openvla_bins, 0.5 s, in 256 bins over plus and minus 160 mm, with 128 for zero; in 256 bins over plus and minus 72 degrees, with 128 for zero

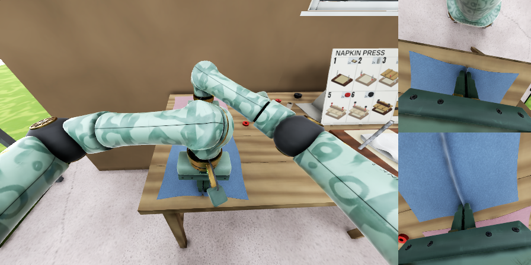R 15 -12 541, 0 75 66, -100 -2 1, 2. L 10 147 360, 0 76 65, -100 -1 1, 2. Base. Head -3 41. Camera 361, 0 -75 -66

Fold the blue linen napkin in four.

129 111 113 128 128 128 11 127 113 114 128 128 128 12 128 128 128 128 128
